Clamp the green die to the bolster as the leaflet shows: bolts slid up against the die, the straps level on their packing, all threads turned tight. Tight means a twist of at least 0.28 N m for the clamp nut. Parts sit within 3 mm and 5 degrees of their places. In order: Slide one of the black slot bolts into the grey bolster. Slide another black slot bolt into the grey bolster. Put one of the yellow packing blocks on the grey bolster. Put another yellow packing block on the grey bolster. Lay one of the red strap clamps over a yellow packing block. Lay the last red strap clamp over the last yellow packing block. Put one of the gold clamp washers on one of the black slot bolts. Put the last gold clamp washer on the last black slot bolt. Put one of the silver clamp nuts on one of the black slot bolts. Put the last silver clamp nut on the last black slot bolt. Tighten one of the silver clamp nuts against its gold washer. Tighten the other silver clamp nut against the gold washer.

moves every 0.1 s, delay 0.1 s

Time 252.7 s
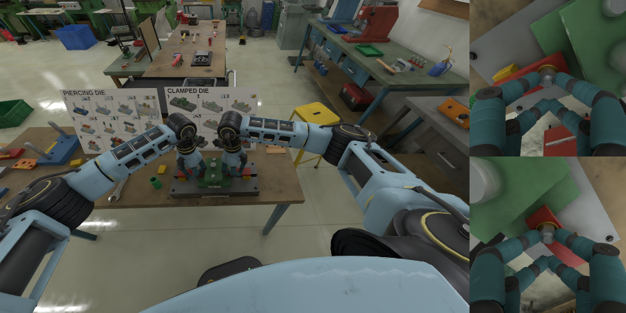C552 R502630333507600495562500579013t517485630i519515631m481505630r481495630e572573314 L461630331496600493589500455013t519514630i519485630m481497630r481507631e414574276

Ri499460472 Li500531482m500530478r500470479
Ri499460472 Lt500480490i500532481m500531477r500469478
Ri499460472 Lt500479490m500532476r500468477
Ri498460472 Lt500479489i500533479m500533475r500467476
Ri498460472 Lt500478489i500534478m500534474r500466475
R500499498500502500500i498460472 L499499499500501500500t500477488i500535477m500534472r500466474
R499499498500505500500i498460472 L498499499500507500500i500536476m500535471r500465473
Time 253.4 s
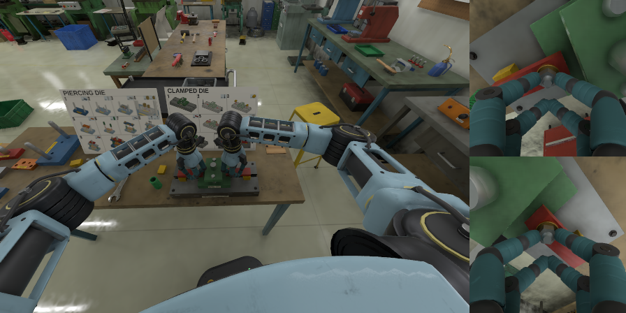C553 R502630333507600495568499574013t517485630i519515631m481505630r481495630e572573313 L461630331496600493589500455013t519514630i519486630m481497630r481507630e414574276

R499499497500508500500i498460472 L497499499500514500500t500476487i500537475m500536470r500464471
R499499497500510500500i498460472 L497499500500519500500
R499499497500511500500i498460472 L497499500500521500500t500475487i500538474m500537469r500463471
Ri498460472 L497499501500521500500
Ri498460472 L497499501500520500500
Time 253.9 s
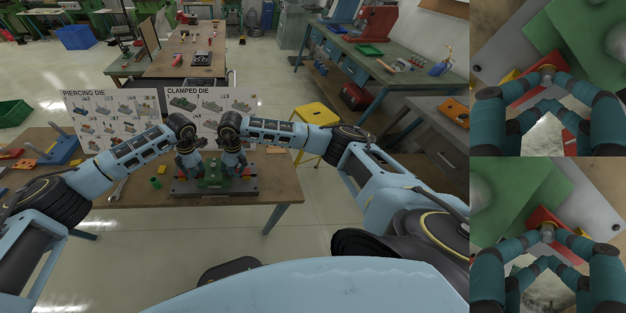C552 R502630332506600494575499566013t518485630i519515631m481505630r481495630e571574313 L460630331495600493578500437012t520514629i519485630m481497630r481506630e413573276

R497499501t501524487i498461472 L498500501500515500500
Ri498463473
Ri498463473
Ri498463473
Ri498463473
Ri498463473
